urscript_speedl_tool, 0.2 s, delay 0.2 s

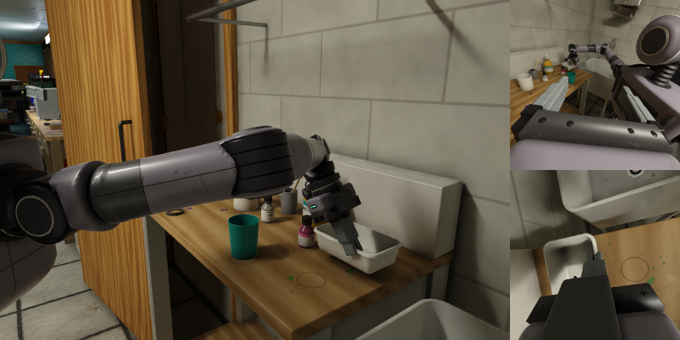R 193 329 658, 38 88 -30, -82 16 -55, 2. L -566 31 881, 86 12 -49, -49 0 -87, 94. Camera 395, 0 24 97, 100 1 0

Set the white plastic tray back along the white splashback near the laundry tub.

speedl(in_tool([-0.030, -0.121, 0.011, 0.00, 0.00, 0.00]), a=5) # right
rq_move(255) # right
speedl(in_tool([0.000, 0.000, 0.000, 0.00, 0.00, 0.00]), a=5) # left
rq_move(0) # left
